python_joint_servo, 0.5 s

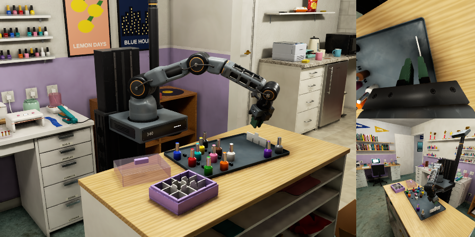R joints -30 60 55 17 85 39, 510 324 107, -42 9 -90, 23 97 -1, 14. Torso joints 577. Base. Camera 1461 -971 622, -72 62 -30, 65 76 0
arm.servo_j([-0.525, 1.050, 0.953, 0.296, 1.476, 0.682])
arm.gripper.move(0.014)
torso.move(0.577)
base.move(0.000, 0.000, 0.000)

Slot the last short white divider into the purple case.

arm.servo_j([-0.554, 1.094, 0.886, 0.284, 1.504, 0.647])
